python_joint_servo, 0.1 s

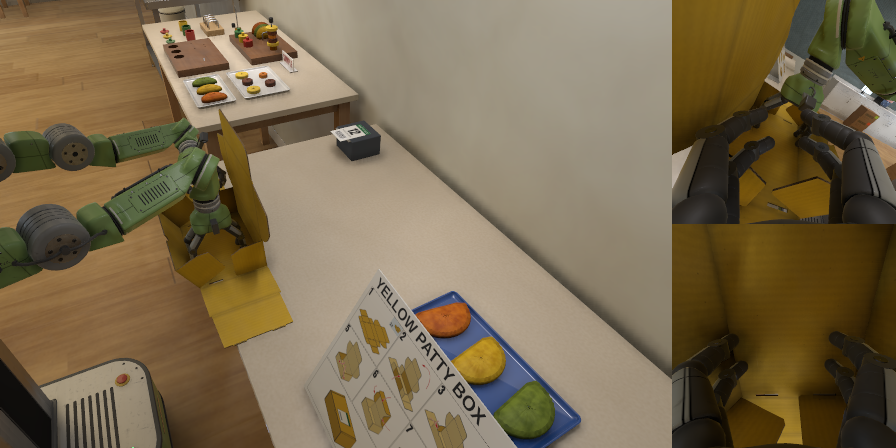R joints -20 -2 75 24 42 -120 60, 521 -34 822, -1 1 -100, 100 1 -1, 100, tips 18 -58 147, 18 58 146, -18 58 147, -18 -53 147. L joints 18 8 54 20 128 -133 65, 547 103 924, 3 -99 -15, -89 -9 44, 36, tips 18 26 147, 18 -26 147, -18 -18 145, -18 26 147. Torso joints 668. Base. Camera 428 -913 1618, 33 69 -65, 90 -44 0
right.servo_j([-0.346, -0.034, 1.308, 0.416, 0.731, -2.099, 1.054])
right.gripper.move(0.100)
right.move_thumb(0.018, -0.058, 0.147)
right.move_index(0.018, 0.058, 0.146)
right.move_middle(-0.018, 0.058, 0.147)
right.move_ring(-0.018, -0.053, 0.147)
left.servo_j([0.322, 0.139, 0.943, 0.347, 2.227, -2.322, 1.128])
left.gripper.move(0.036)
left.move_thumb(0.018, 0.026, 0.147)
left.move_index(0.018, -0.026, 0.147)
left.move_middle(-0.018, -0.018, 0.145)
left.move_ring(-0.018, 0.026, 0.147)
torso.move(0.668)
base.move(0.000, 0.000, 0.000)

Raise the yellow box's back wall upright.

right.servo_j([-0.291, -0.108, 1.449, 0.440, 0.858, -2.155, 1.031])
right.gripper.move(0.081)
right.move_thumb(0.018, -0.047, 0.147)
right.move_index(0.018, 0.045, 0.146)
right.move_middle(-0.018, 0.049, 0.146)
right.move_ring(-0.018, -0.045, 0.146)
left.servo_j([0.320, 0.167, 0.904, 0.320, 2.230, -2.323, 1.126])
left.move_thumb(0.018, 0.026, 0.146)
left.move_middle(-0.018, -0.039, 0.147)
